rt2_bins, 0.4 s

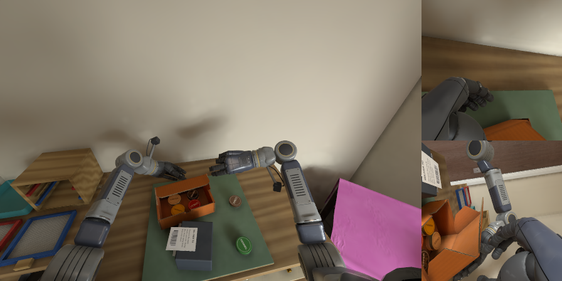R 553 -132 205, 57 52 -64, -37 86 36, 31, tips 15 24 125, 24 70 126, 6 69 126, -10 40 66, -21 39 59. L 645 2 109, -29 -80 -52, -87 -1 50, 79, tips 16 0 125, 21 -94 126, 4 -94 125, -12 -94 122, -27 -95 107. Base. Camera 122 -18 644, 81 -16 -57, -19 -98 0

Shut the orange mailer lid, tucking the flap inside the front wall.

0 110 185 145 109 117 139 173 128 128 128 128 128 128 128 128 128 128 128 128 128 128 128 128 128 128 128 128 128 39 127 128 127 128 128 128 128 128 128 128 128 128 128 128 128 128 128 128
